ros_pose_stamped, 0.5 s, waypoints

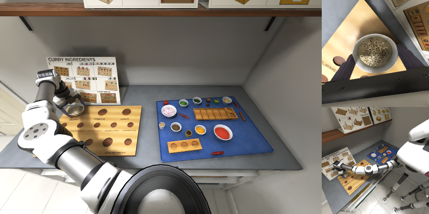R 709 515 49, -1 0 -100, 87 -49 -1, 91. Base. Head 0 48. Camera 249 0 577, 67 0 -74, 0 -100 0
pose: {position: {x: 0.7086, y: 0.5152, z: 0.0490}, orientation: {x: -0.863, y: -0.504, z: 0.002, w: 0.003}}
gripper: {position: 0.0910}
base: {forward: 0.0000, left: 0.0000, turn_left: 0.000}
head: {pan: 0.000, tilt: 0.837}

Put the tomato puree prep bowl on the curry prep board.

pose: {position: {x: 0.7077, y: 0.5143, z: 0.0580}, orientation: {x: -0.863, y: -0.504, z: 0.003, w: 0.002}}
gripper: {position: 0.1080}
base: {forward: -0.0001, left: 0.0000, turn_left: 0.000}
head: {pan: -0.002, tilt: 0.837}
